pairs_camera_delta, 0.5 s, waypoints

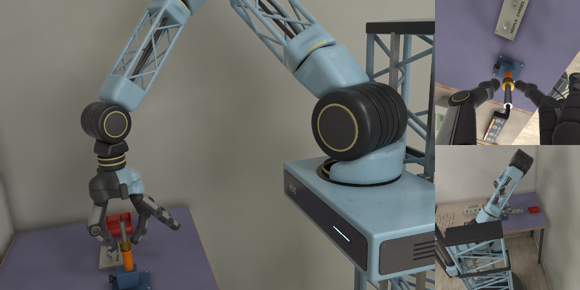R -217 216 960, 7 96 29, 85 -21 48, 30, tips 0 -28 176, 30 121 160, 0 26 178, -30 119 162. Camera 591, -7 -96 -29

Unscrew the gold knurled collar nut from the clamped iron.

position x=+2 y=+3 z=-1 rotation rx=+2.6 ry=+34.3 rz=+10.3 grip=+1 thumb thumb_x=+0 thumb_y=+0 thumb_z=+0 index index_x=+0 index_y=+3 index_z=-2 middle middle_x=+0 middle_y=+0 middle_z=+0 ring ring_x=+0 ring_y=+5 ring_z=-5
